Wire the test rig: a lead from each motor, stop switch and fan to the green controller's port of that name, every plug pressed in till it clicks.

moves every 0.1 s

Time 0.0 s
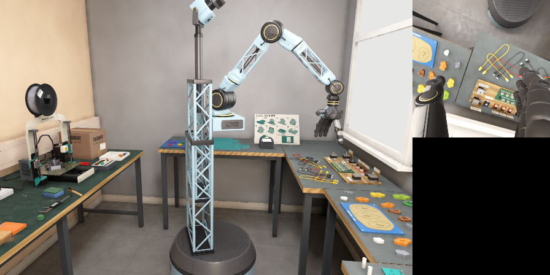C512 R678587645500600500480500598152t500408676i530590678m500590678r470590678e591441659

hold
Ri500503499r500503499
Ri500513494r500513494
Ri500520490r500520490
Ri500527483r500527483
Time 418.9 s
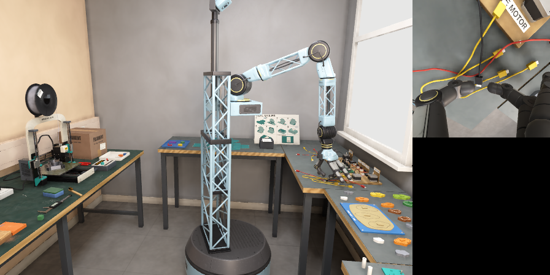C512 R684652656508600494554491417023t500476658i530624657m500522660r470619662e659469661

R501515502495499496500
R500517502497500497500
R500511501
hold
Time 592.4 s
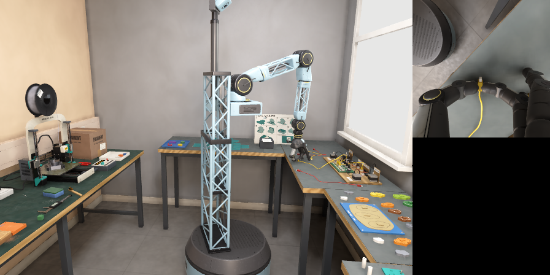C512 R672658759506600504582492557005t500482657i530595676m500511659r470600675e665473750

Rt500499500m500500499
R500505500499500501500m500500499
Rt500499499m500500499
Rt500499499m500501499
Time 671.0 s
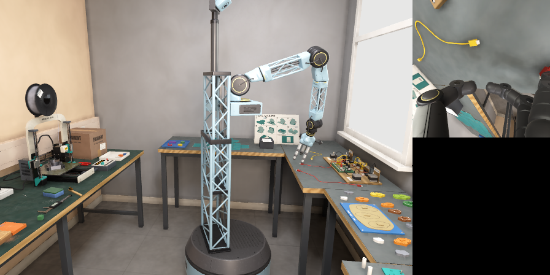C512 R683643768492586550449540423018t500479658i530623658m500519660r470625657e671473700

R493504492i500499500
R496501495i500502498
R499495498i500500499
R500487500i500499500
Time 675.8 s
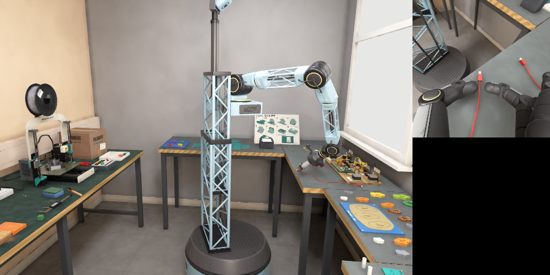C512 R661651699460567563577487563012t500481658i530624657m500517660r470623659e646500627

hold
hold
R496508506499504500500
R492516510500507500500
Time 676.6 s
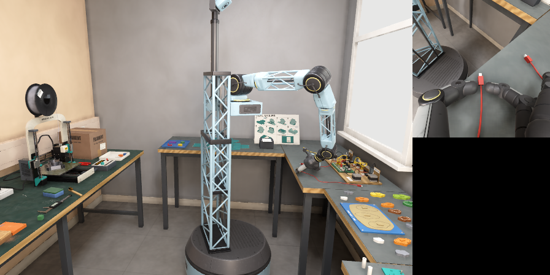C512 R659658703465567565581487557012t500481657i530624657m500517660r470624658e645506625

hold
Rr500502498
hold
Rt500499501
Rt500501501m500499500
Rt500504500m500495500r500501499
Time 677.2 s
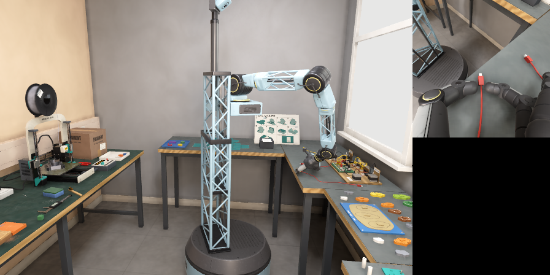C512 R658658703465568565581487557011t500482658i530624657m500516660r470624658e645506625

hold
Rt500504500m500495500
Rt500503500m500495500
Rt500501499i500499501m500495497
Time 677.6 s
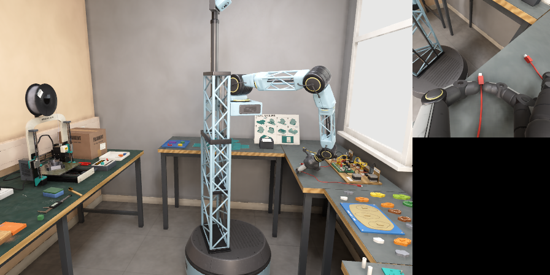C512 R659658702465568565581487557004t500485658i530624657m500513661r470624658e645506625

Rt500508495i500494505m500484490r500498502
Rt500514491i500493506m500475482r500494505
Rt500516489i500492506m500472479r500490508
Rt500518489i500492506m500471479
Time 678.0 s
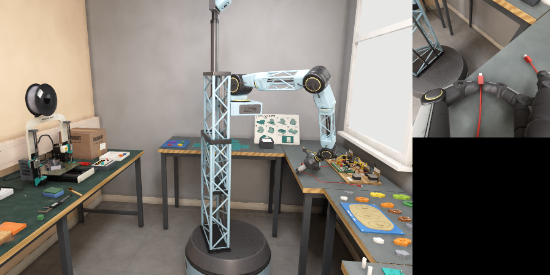C512 R659658703465568565581487557004t500485658i530616663m500512660r470622660e645506625

R500500500t500518488i500492506r500492506
R499498500i500492505r500492506
R499494501i500492505r500492506
R499488501t500519487i500492505r500492506
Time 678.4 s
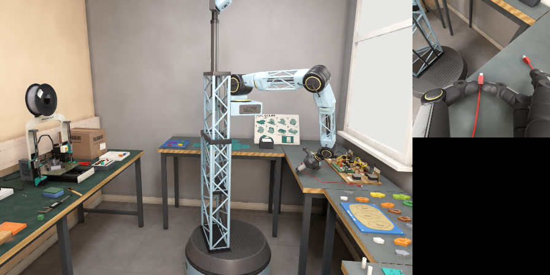C512 R659656703465568565581487557003t500484659i530607670m500511660r470615665e645505625

R500484500t500519486i500492505r500492506
R500488500t500517488i500492504m500477484r500492505
Rt500514491i500491504m500482489r500492505
Rt500510493i500492504m500487493r500492505
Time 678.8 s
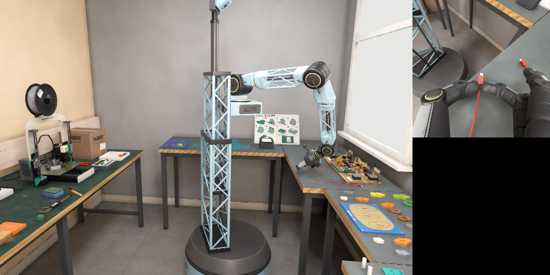C512 R659652703464568565581488557003t500484659i530596675m500511660r470606671e644501625

Ri500494503r500492505
R500498500i500497501r500493504
R503486499499501497500i500500499r500496502
R508472498497500493500
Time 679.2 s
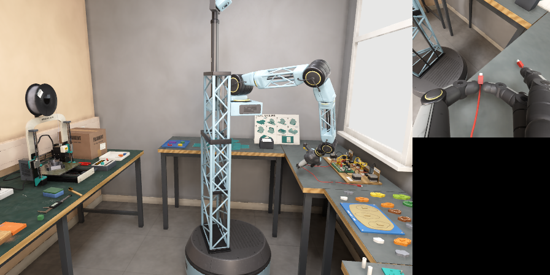C512 R660648702467569564581486557003t500484659i530592677m500511661r470598675e644498625

R514463495494500487500e483451496
R520460494491500481500e479443498
R527461492489499477500t500511492i500501500m500486491r500499500e481440505
R533466491487498474500t500510493m500487492
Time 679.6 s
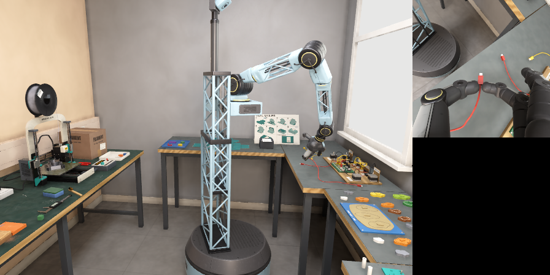C512 R670632699489584553574471561003t500484659i530594676m500511661r470597676e636475625

R538473490485497473500t500511492i500501500m500486491r500499500
R541477489484497472500t500513491m500483489r500498501
R543480488483496473500t500515490m500480487
R544483488482495474500t500516489m500477485
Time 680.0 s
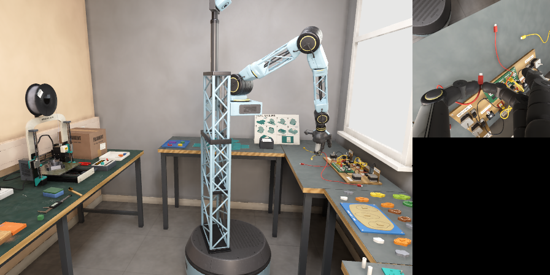C512 R689623694523592532556460573003t500484659i530595676m500511661r470595676e636455637

R546485489481495475500t500518487m500475482e522474553
R546488488481495477500t500520485m500473480e524483551
R546492486480494480500e526493550
R548497486480494483500e530501551
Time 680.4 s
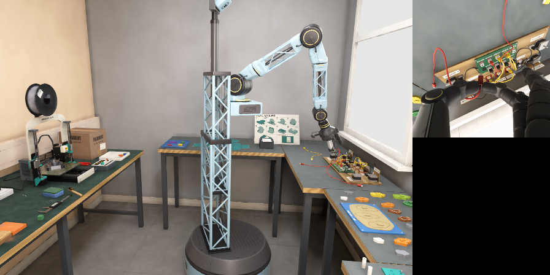C512 R709618688550586512537467587003t500484659i530595676m500511661r470595676e645448657

R548503487481495486500e532509552
R549507487481495488500e532515550
R547512486482495491500
R547515486483496493500
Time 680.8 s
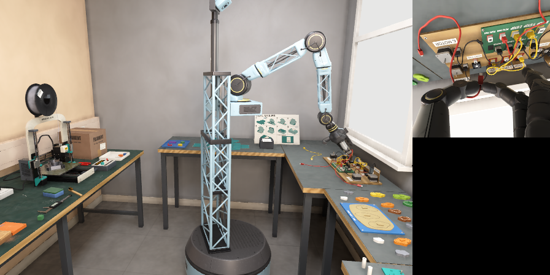C512 R730621682562578496525485596003t500484659i530595676m500511661r470595677e657453676

R546520487485496495500
R543525489487496497500t500520487m500471479
R535534490489497499500e525541528
R526541492490498500500e523545523
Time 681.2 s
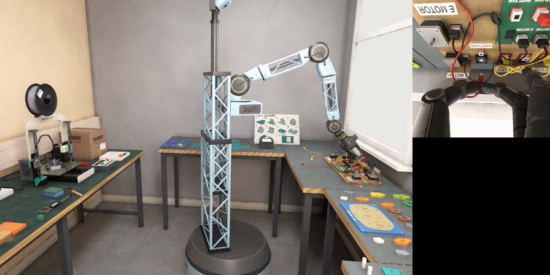C512 R747632678566574486519501598003t500484660i530595676m500510660r470595677e667467689

R514541495494499500500e518541516
R504535498t500522484m500471479e513535509
R499522499499500500500m500479487e507521503
Rt500520486e503509501
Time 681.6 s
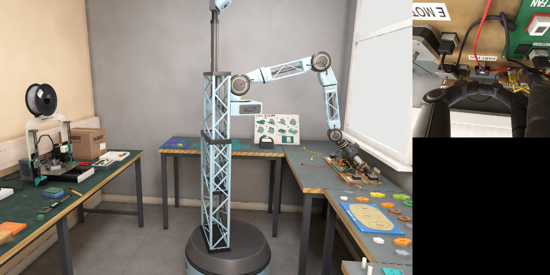C512 R749644677566573484518505598000t500486659i530595676m500504655r470595676e673481693

Rr500499500
Rm500478486
R500502500t500520485
R500500500500500500500
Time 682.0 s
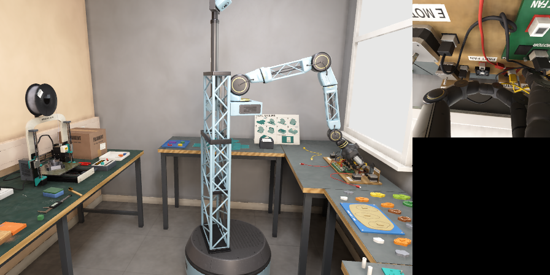C512 R749644677566574484518504598000t500486660i530595676m500504656r470595676e673481693

hold
Rm500477485
hold
hold
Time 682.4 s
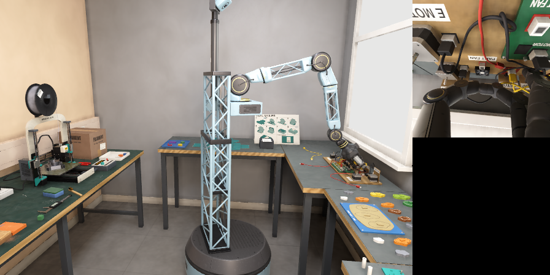C512 R749644677566574484518504598000t500486660i530595676m500504656r470595676e673481693

hold
hold
hold
hold
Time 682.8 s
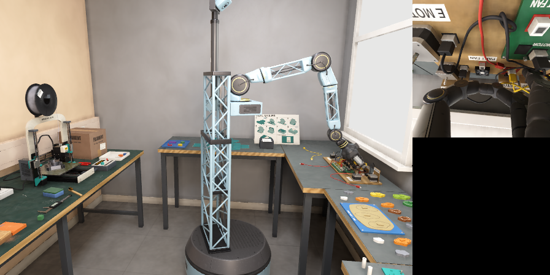C512 R749644677566574484518504598000t500486660i530595676m500504656r470595676e673481693

hold
R492489500502501501500t500518487i500502499m500480488r500502499
R484475499504503503500t500508493i500514493m500493496r500514493
R476461498507506506500t500497497i500522487m500509503r500524486
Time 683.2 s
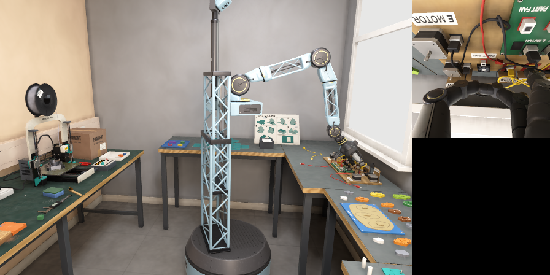C512 R744637677563576485522501598000t500486660i530603672m500504656r470604672e671475691

R470455496511509508500t500493498i500519488m500515504r500522486
R466456486513512510500i500516489r500516487e467445468
R465463473514513513500i500511491r500507494
R468475460515515514500r500505496
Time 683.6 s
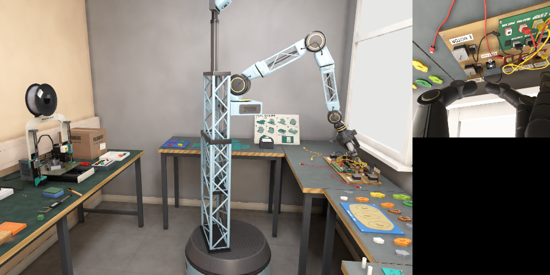C512 R730620669548587490540488591015t500480658i530623658m500518660r470621661e658453680

R472489451515516515500
R476502445515517515500i500501499
R481514445514517515500
R488529450511517515500
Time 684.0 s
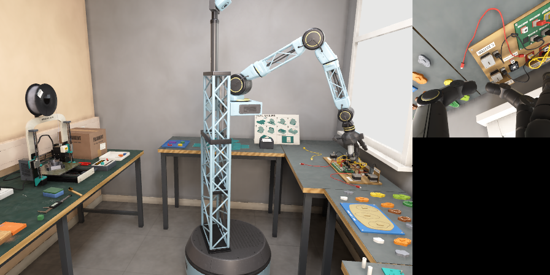C512 R720623646527596499564483575016t500479658i530625657m500518660r470625657e650451662

R496540459509516514500
R502548471507514513500
R505550478506511510500
R504543488503507506500e518546498
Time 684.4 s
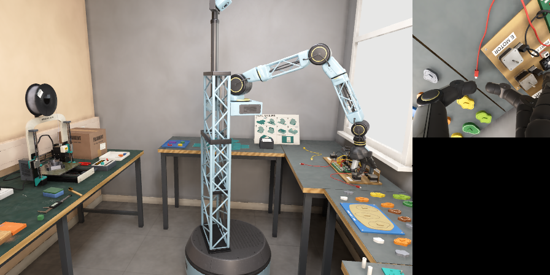C512 R720644634510599506580488559016t500479658i530624657m500518660r470625657e658472656

R502532494501504503500e513532503
R501516499e507516503
R500505500e502505500
hold
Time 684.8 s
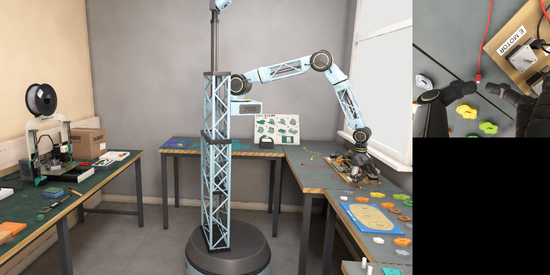C512 R721650633509599506581490558016t500479658i530624657m500518660r470625657e662481656

hold
hold
hold
hold
R500499501
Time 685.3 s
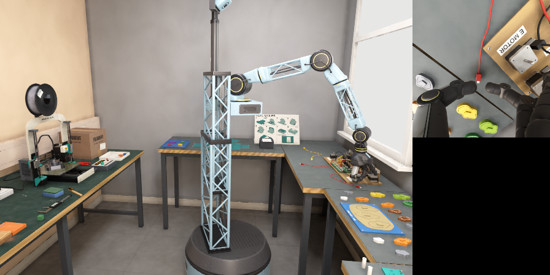C512 R721650634509599506581489558016t500479658i530624657m500518660r470625657e662481656

hold
hold
hold
R499512499500505501500
R498523499500508501500
